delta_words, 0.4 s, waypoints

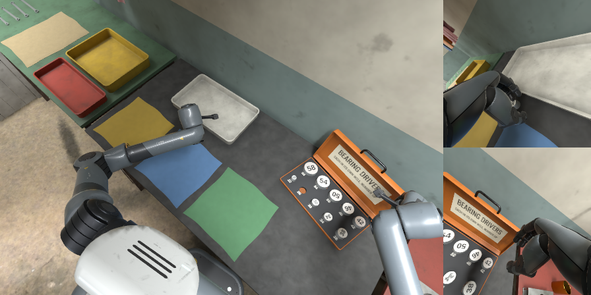R 506 743 197, 1 100 0, 83 -1 56, 43, tips 16 17 123, 26 76 125, 6 76 124, -13 40 67. L -115 899 616, 1 100 0, 25 0 -97, 36, tips 16 -21 123, 26 -73 125, 6 -73 125, -13 -40 66. Base. Camera 977, 0 88 48, 100 0 0

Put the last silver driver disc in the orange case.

R right 0 open 1t500500500i500500500r500500500 L left 44 down 25 away 32 ccw 7 open 1t500500500i500500500m500500500r500500499 B500500500
